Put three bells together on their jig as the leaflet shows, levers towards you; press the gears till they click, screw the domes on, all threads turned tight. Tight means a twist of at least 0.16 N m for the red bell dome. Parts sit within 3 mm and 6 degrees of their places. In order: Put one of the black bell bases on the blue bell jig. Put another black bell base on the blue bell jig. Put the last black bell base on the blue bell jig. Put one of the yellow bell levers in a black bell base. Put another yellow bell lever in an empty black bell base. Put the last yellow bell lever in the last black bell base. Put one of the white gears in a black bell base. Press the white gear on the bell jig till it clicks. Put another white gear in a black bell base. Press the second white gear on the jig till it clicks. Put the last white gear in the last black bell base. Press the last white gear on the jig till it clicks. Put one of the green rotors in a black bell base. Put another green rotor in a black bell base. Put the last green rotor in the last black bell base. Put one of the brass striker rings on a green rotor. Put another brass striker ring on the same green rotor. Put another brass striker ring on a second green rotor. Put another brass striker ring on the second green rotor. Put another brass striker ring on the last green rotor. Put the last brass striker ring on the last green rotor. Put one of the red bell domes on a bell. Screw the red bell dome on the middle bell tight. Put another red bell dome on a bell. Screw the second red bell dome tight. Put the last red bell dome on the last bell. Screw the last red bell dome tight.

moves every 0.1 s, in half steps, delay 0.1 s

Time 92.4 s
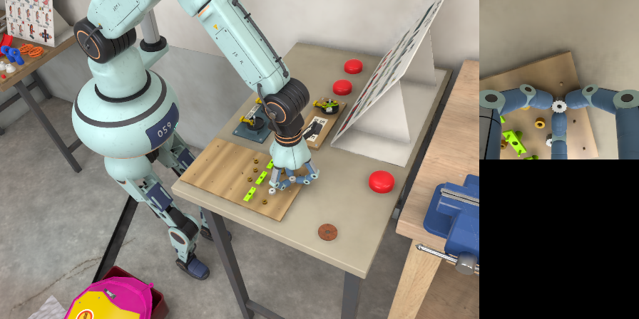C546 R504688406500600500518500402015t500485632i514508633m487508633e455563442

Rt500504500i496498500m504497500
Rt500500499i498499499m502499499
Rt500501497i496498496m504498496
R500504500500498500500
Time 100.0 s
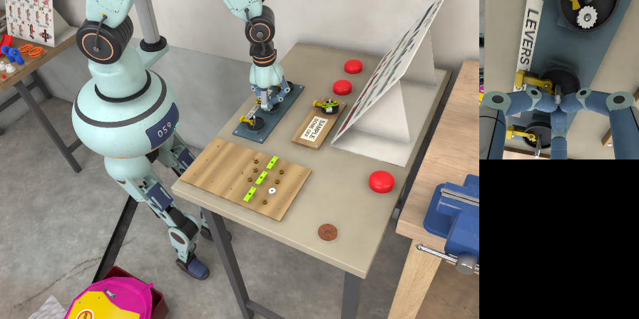C546 R494681474500600501571500429006t500489632i509506632m491505632e450543476

R500508500i501500500
R500508500
R500510500
R500512500t500499501i501500501
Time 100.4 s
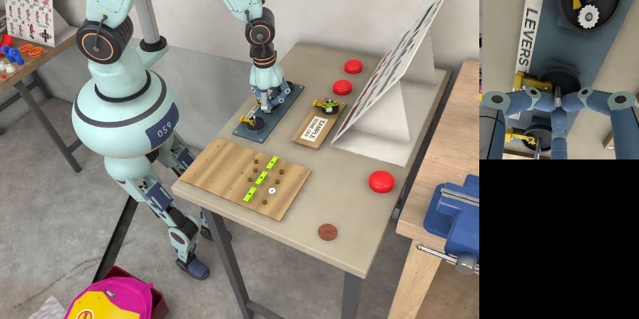C546 R494682474501600501571500429007t500489632i510506632m490506632e451543476

R500514500
R500516500i501500501
Rt500501500i498498499m502499499
Rt500503499i495497498m505497498
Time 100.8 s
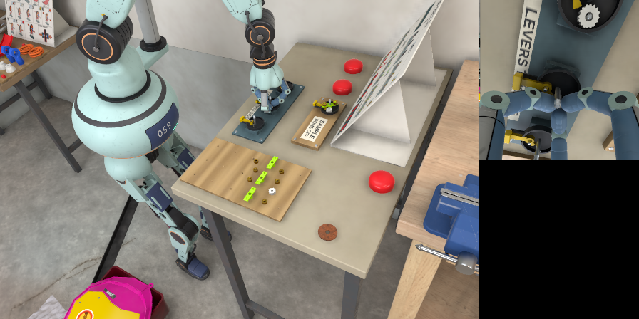C546 R495682474501600501571500429007t500489631i510506631m490506631e451544476

Rt500505498i493496496m507496496
hold
R500504500t500502500i496498498m504498498
R500490500t500497501i502501500m499501500
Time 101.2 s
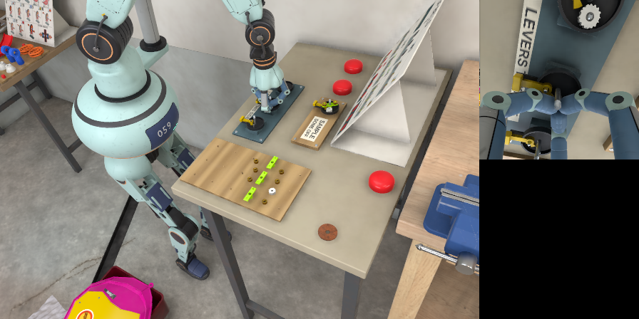C546 R494683474501600501571500429001t500491629i507504629m492504629e451544476

R500478500t500491503i508505503m493505503
R500472500t500489503i510506503m490506503
R501468498
R500462496
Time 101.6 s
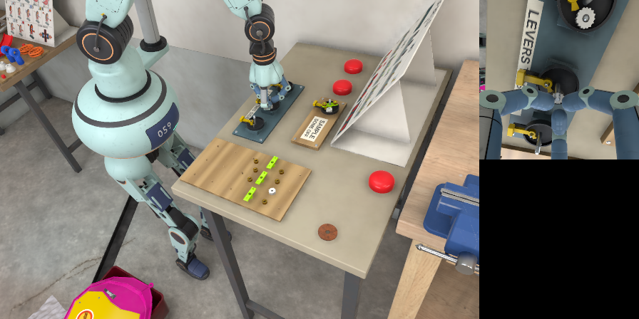C546 R494678474501600501571500429018t500482632i514508632m486509632e447541476

R499462475502506501500t500499500
R497466441502516501500
R498474408499526502500
R497484386499534502500
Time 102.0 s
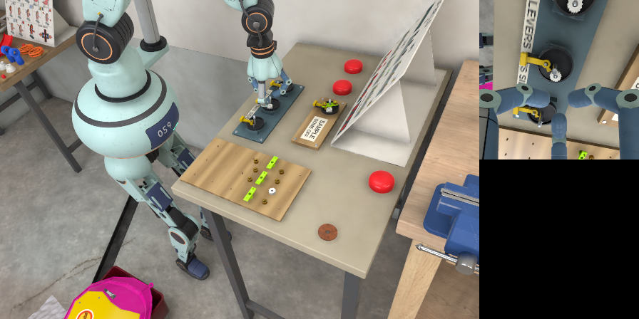C546 R494670465501600501565501424024t500480633i517510633m483510633e441537472

R494496378499538502500
R494504373499540502500
R496510374497540501500
R496516374497540501500
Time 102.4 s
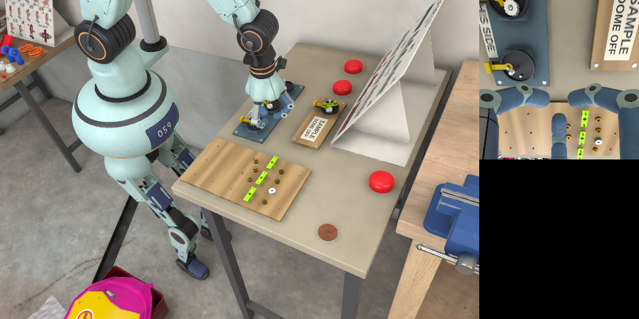C546 R493669438500600502540502408024t500480633i517510633m483510633e442541460

R494522375497540501500
R495526376497540501500
R496528387497534501500
R496532407498526499500
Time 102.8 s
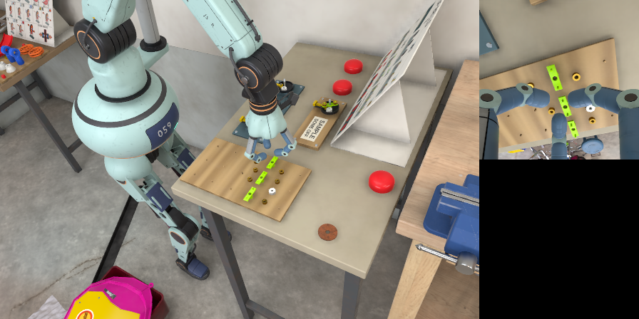C546 R492675408499600502509502400024t500480633i517510633m483510633e445550446

R498532435498516499500
R499528466
R500520487497502501500
hold
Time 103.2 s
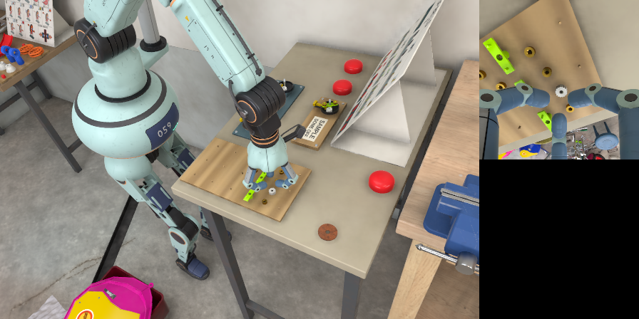C546 R492681398499600501501501400024t500480633i517510633m483510633e447556440

hold
hold
R500502500
R500508500
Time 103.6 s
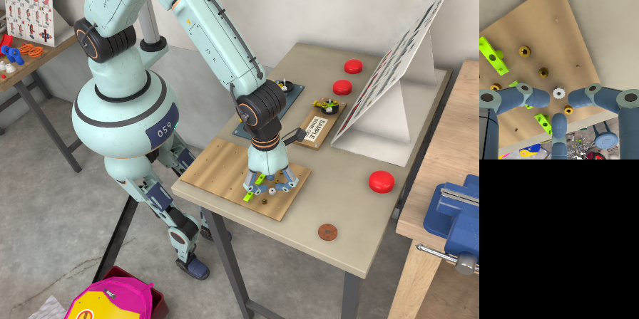C546 R492681398499600501501501400024t500480633i517510633m483510633e447556440

R500510500501500498500
R500512500
R500512500498500499500
R502512501
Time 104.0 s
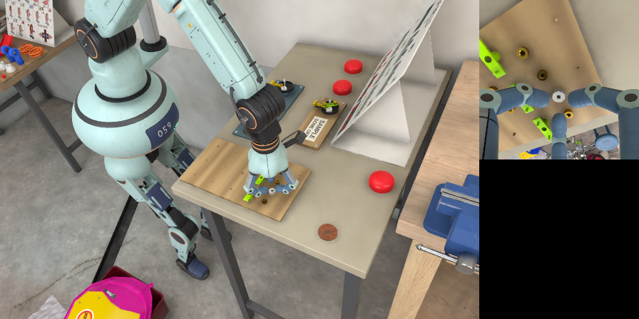C546 R492683398500600501501501400024t500480633i517510633m483510633e447558439

R500510500
R500510500
R500512500
R500512500
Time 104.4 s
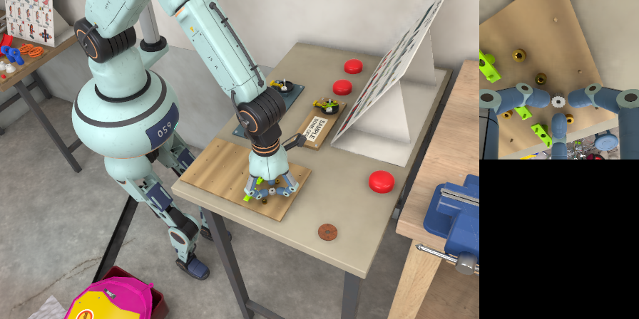C546 R492686398500600500501500400024t500480633i517510633m483510633e448559439

R500510500
R500510500
R500510500
R500506500
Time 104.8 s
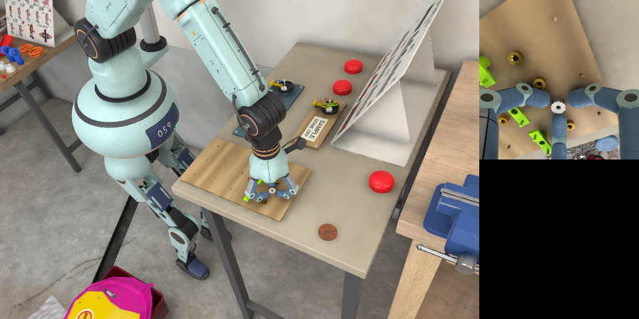C546 R492688398500600500501500400024t500480632i517510632m483510632e449560438

R500500500
hold
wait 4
Rt500505500i496498500m504498500
hold
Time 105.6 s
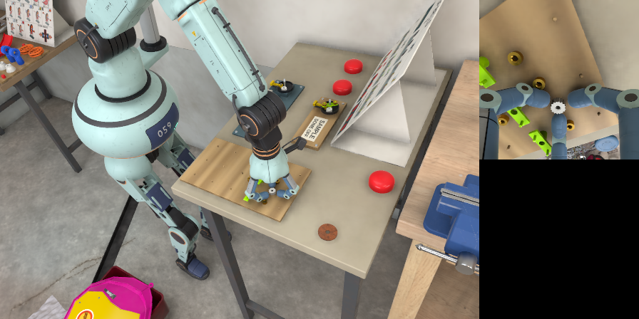C546 R492688398500600500501500400020t500482633i515509632m484509633e449560438

Rt500505500i496498500m504498500
R500502500t500504500i496498500m504497500
Rt500504500i496498500m504497500
Rt500500499i499499499m501499499
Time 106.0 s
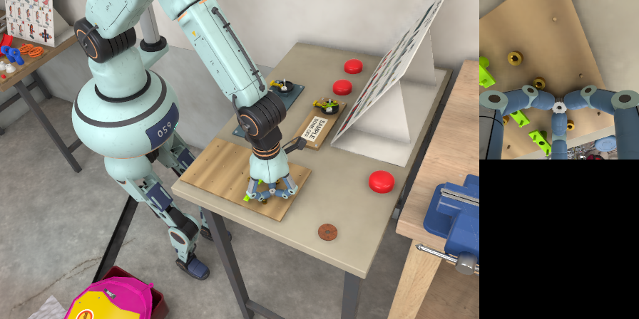C546 R492688398500600500501500400013t500486633i513507633m487508633e449560438

Rt500501498i496498497m504498497
Rt500502497
hold
Rt500502499
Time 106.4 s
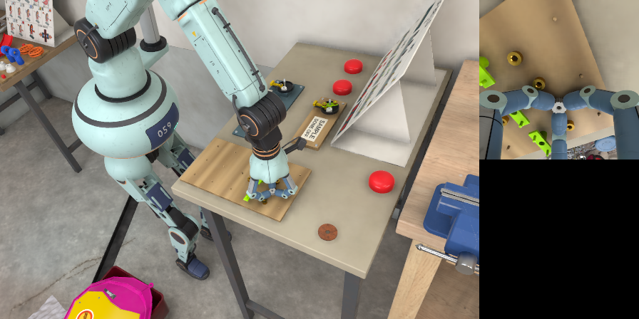C546 R492688398500600500501500400012t500486631i512507632m487507632e449560438

hold
hold
R500494500
R500484500
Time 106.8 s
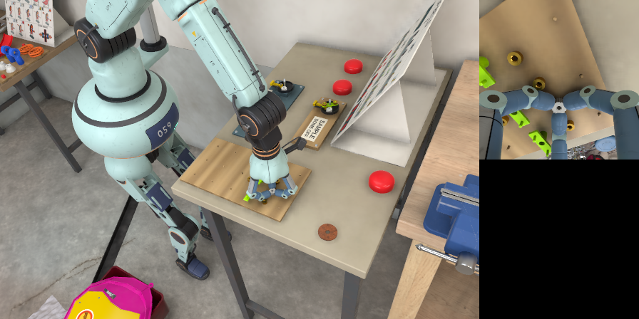C546 R492687398500600500501500400013t500486632i512507632m488507632e449560438

R499472502
R499460506501498498500
R495448529500488500500
R489444559500478500500
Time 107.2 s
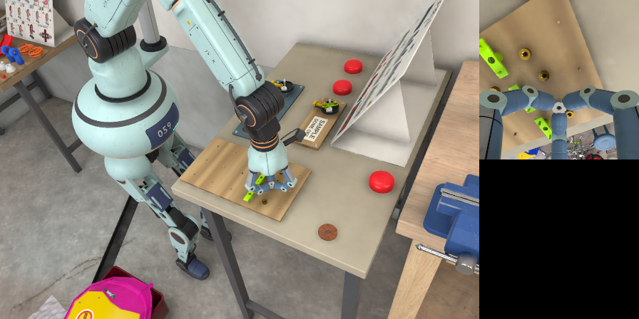C546 R491679401501600500505500400013t500486632i512507632m488507632e446554442

R485454591500464500500
R481466613502454501500
R480476621502448501500
R480484621502448501500
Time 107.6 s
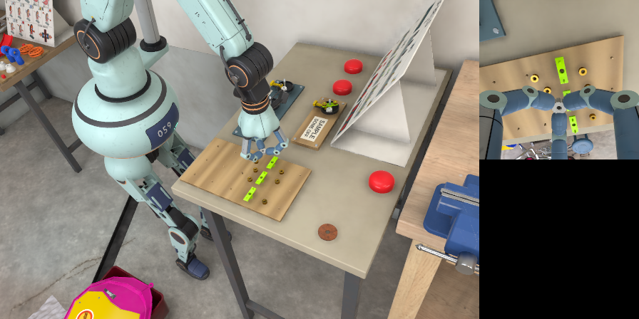C546 R487670427501600500541499409012t500486632i512507632m488507632e440541456

R479490623502448501500
R480498619502450501500
R485510601502462501500
R488522576502474501500
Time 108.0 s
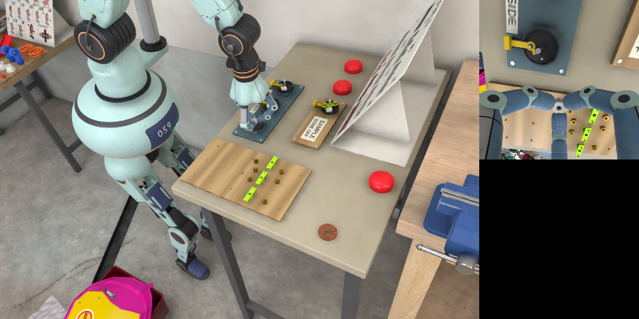C546 R483670449501600500566499425012t500486632i512507632m488507632e436536467

R494528546502486501500
R498524519502494501500
R500514504
R500504500503500499500
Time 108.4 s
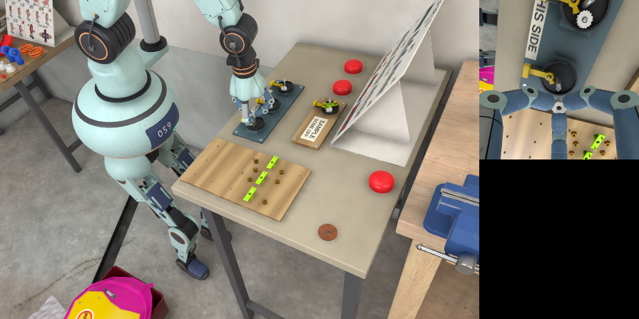C546 R482675455500600500571500430012t500486632i512507632m488507632e439537468

hold
hold
R500502500
R500506500
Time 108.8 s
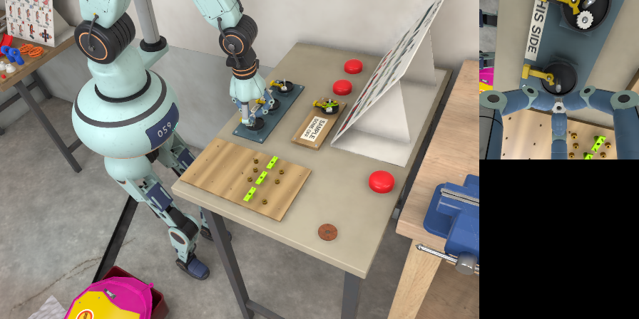C546 R482675455501600501571500430012t500486632i512507632m488507632e439537468

R500508500
R498510499
R498510499i497498498m503497498
R500510500497500501500
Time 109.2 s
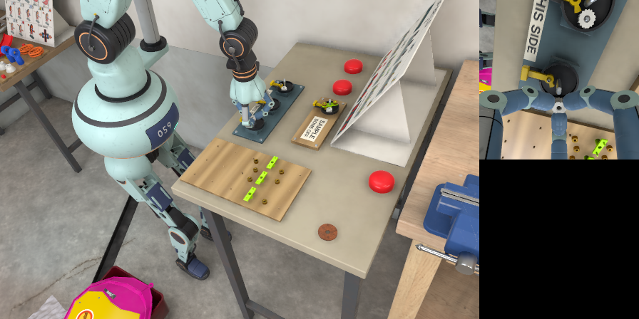C546 R482677455500600501571501430012t500486632i512507632m487507632e441538467

R500512500
R500512500
R500510500
R500510500
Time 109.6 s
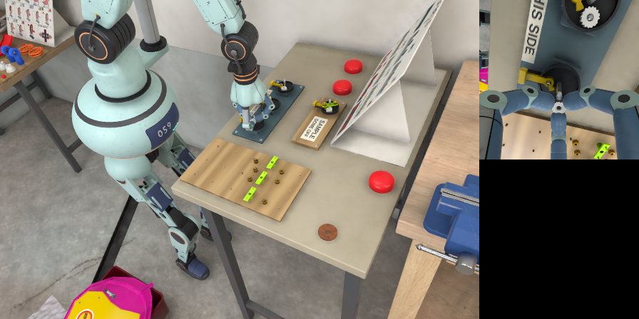C546 R482680455500600500571500430012t500486632i512507632m487507632e443540467

R500512500
R500512500
R500510500
hold
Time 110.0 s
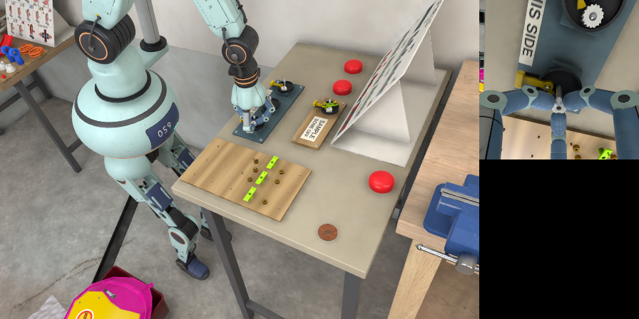C546 R482682455500600500571500430012t500486632i512507632m487507632e445541466

hold
hold
Rt500501500i498499499m502499499
Rt500500499i499500500m501500500
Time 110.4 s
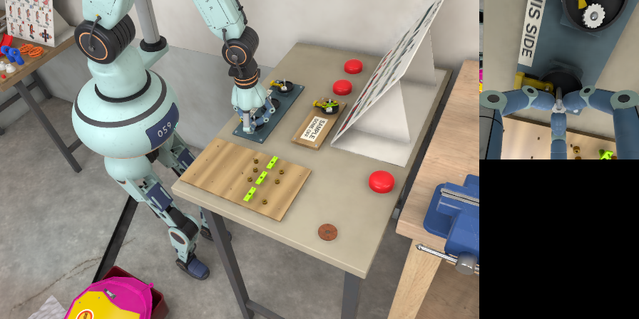C546 R482682455500600500571500430013t500485632i512507632m487507632e445541466

Rt500498500i502501500m498501500
Rt500497500i503502500m497501500
hold
Rm499501500
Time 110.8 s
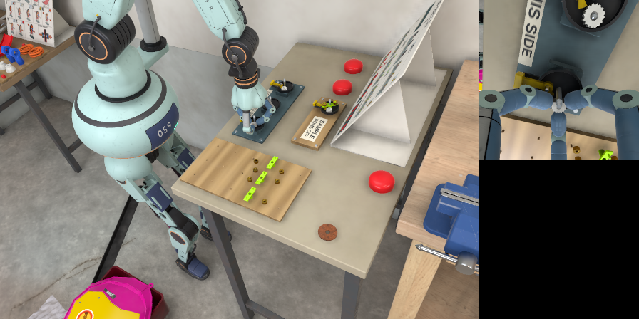C546 R482682455500600500571500430018t500483632i515508632m485508632e445541466

R500498500
R500496500
R500492500m499501500
R500490500
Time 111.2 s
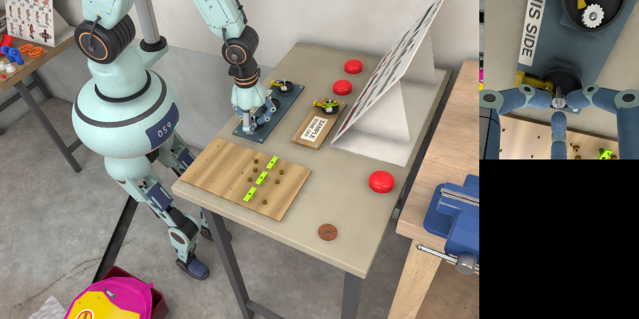C546 R482681455500600500571500430020t500482632i515508632m484509632e444541467

hold
R500498500
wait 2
Rt500505500i496498500m504498500
hold
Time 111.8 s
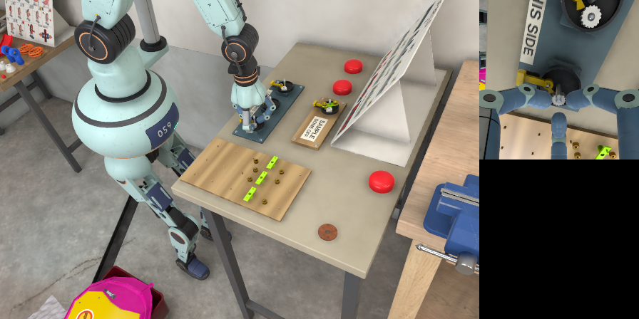C546 R482680455500600500571500430018t500483632i515508632m484509632e443540467

Rm504498500
Rt500499500i499500500m501500500
Rt500503498i495498497m505497497
Rt500502500i498499500m502499500
Rt500503498i496497497m505497497
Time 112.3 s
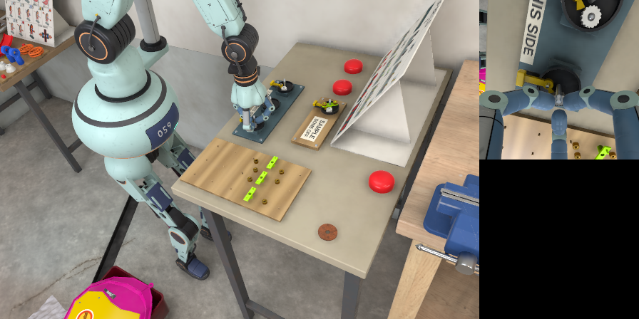C546 R482680455500600500571500430007t500488631i509506631m490506631e443540467

Rt500499501i502501501m499501501
Rt500502499i497498498m504498498
Rt500498502i502501502m498501502
R500502500t500501499i498499499m502498499
R500506500t500499501i502501502m498501502
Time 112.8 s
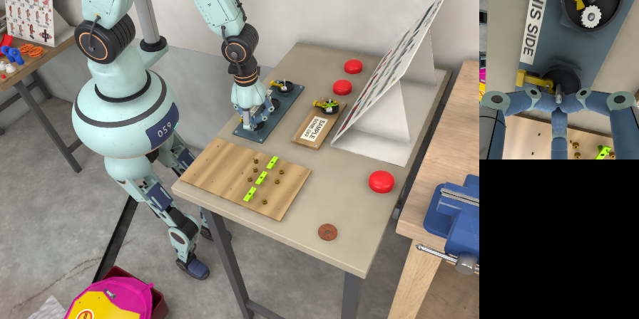C546 R482681455500600500571500430005t500489631i509505631m492505631e444540467

R500510500t500500501
R500510500
R500508500
R500510500
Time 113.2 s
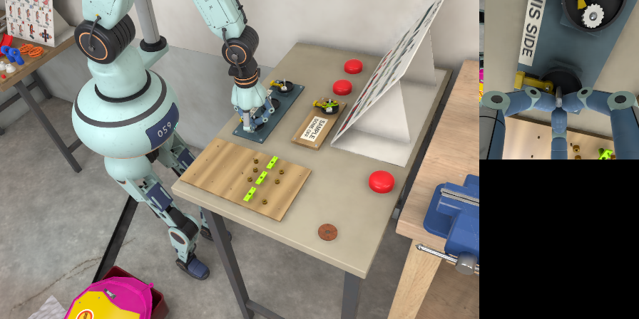C546 R482682455500600500571500430006t500489632i510506632m491506632e445541466

R500512500m499500501
R500514500i501500502
R500514500t500499502i501501502m498501502
Rt500500501i500500501m500499501
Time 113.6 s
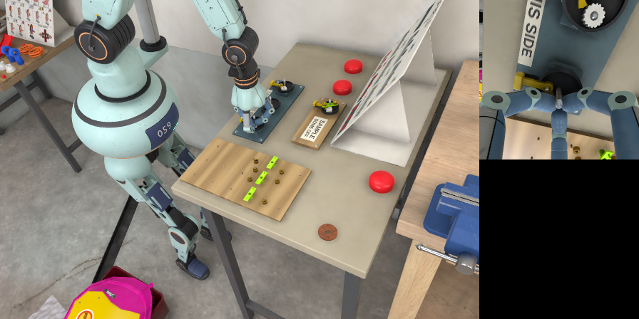C546 R482682455500600500571500430005t500489631i509505631m491505631e445541466

Rt500502500i497498499m503498499
Rt500503499i495497498m505497498
hold
R500504500t500501500i498498499m502499499
R500492500t500496502i502501501m498502501
R500480500t500492502i507504502m493504502
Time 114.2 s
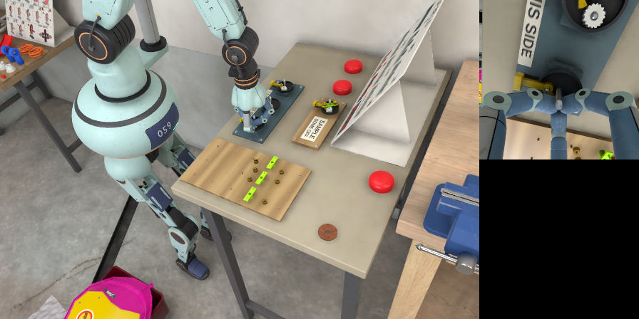C546 R482682455500600500571500430002t500490630i508504630m493504630e445541467

R500472500500502500500t500492502i508505502m491505502
R500468500m493504502
R501466498500502500500i503502501
R506464483500518500500
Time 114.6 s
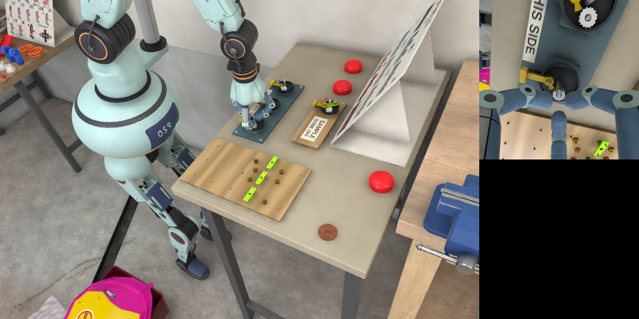C546 R482676455500600500570500429019t500482632i515509632m485509632e439537468

R515464459502546501500t500499500
R525474439502572501500
R532494424499594502500
R532510420499602502500
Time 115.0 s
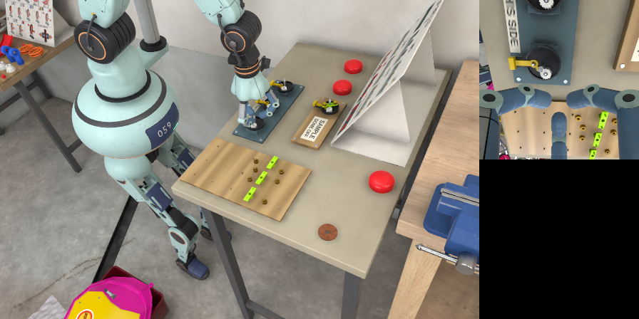C546 R487670442500600501526501404020t500482632i515509632m484509632e439538464

R532520420499606502500
R528526427497594501500
R525532439498576499500
R519534456498550499500
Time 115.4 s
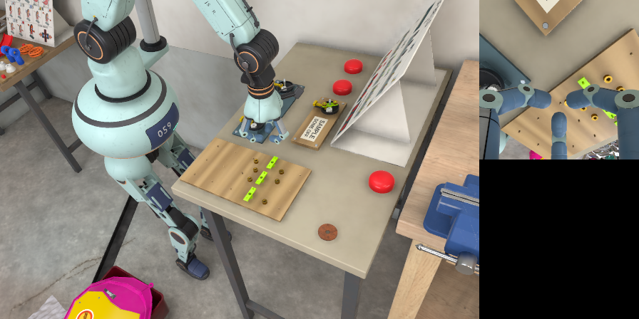C546 R494675427500600502457501410020t500482632i515509632m484509632e445546455

R509530476498526499500
R503520490
R501510498
hold
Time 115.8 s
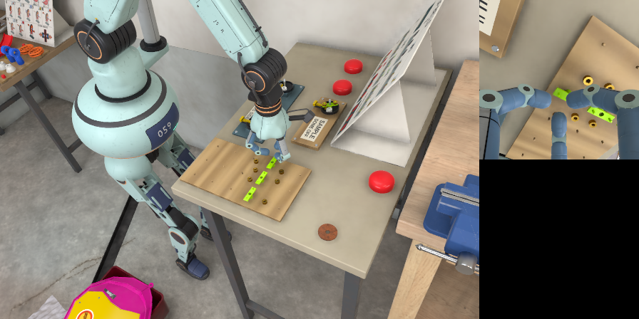C546 R495680423500600501447501415020t500482632i515509632m484509632e448549452

hold
hold
R500514500
R500528500
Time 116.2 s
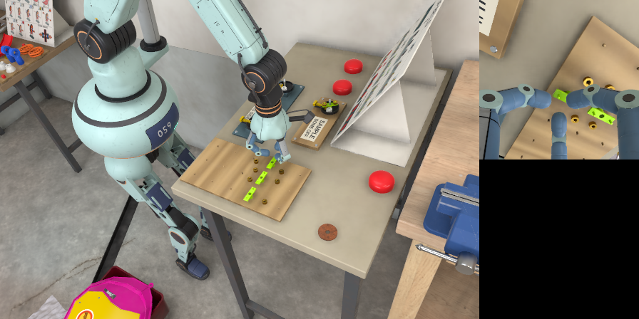C546 R495682423500600501447501415020t500482632i515509632m484509632e449550452

R500530500
R499524502
hold
R500504500
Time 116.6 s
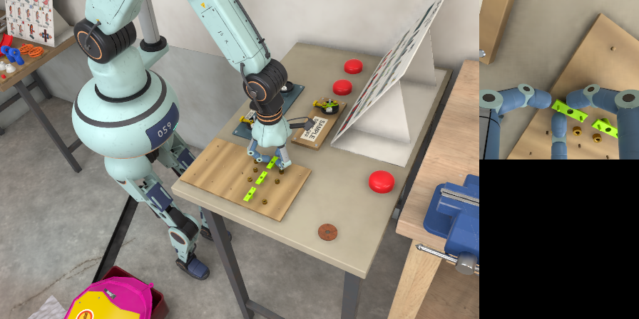C546 R495686423500600501447501415020t500482632i515509632m484509632e451553450

hold
hold
Rt500505500i496498500m504498500
hold
Rt500505500i496498500m504498500
